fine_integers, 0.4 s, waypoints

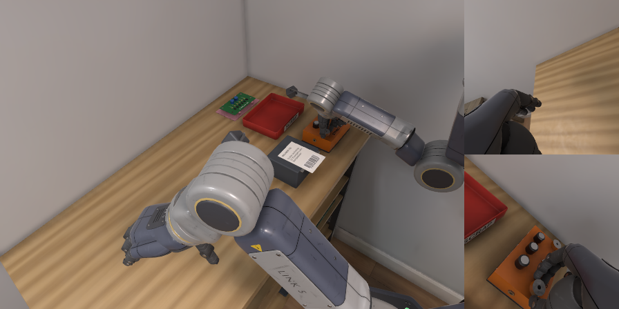R 337 -411 74, -1 0 -100, -32 -95 0, 23, tips 15 28 124, 23 66 125, 7 66 125, -10 40 66, -22 39 60. L 553 155 277, 0 0 -100, -100 0 0, 96, tips 15 12 123, 21 -106 124, 4 -106 125, -13 -107 122, -28 -104 102. Base. Camera 375 325 697, 26 -66 -71, -96 -28 -9
33726,-41129,7406,30992,-5108,-90,2300,1474,2786,12433,2341,6573,12546,668,6599,12544,-982,4019,6570,-2153,3879,5969,55300,15453,27654,22209,-22207,-23,9600,1503,1197,12309,2111,-10565,12424,401,-10619,12530,-1256,-10691,12154,-2816,-10436,10223,0,0,0

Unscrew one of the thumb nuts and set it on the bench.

33724,-41095,7327,31292,3467,-63,234,1609,4304,11984,2252,5768,12319,582,5869,12275,-980,4014,6248,-2064,3901,5661,55316,15449,27641,22211,-22210,-10,9600,1501,1197,12309,2112,-10565,12424,401,-10619,12530,-1257,-10691,12154,-2817,-10436,10223,-23,1,-2
